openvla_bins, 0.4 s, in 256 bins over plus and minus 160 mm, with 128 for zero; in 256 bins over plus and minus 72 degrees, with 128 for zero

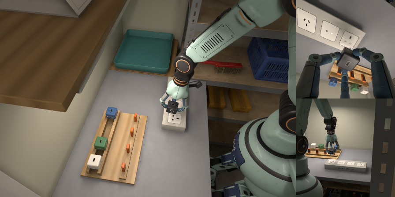R 109 30 847, -10 64 77, -25 73 -64, 38, tips 0 -21 142, 28 12 145, -28 12 145. Base. Camera 1597, 2 -65 -76

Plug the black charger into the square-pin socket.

142 139 146 126 126 120 42 128 128 128 128 128 128 128 128 128 128 128 128
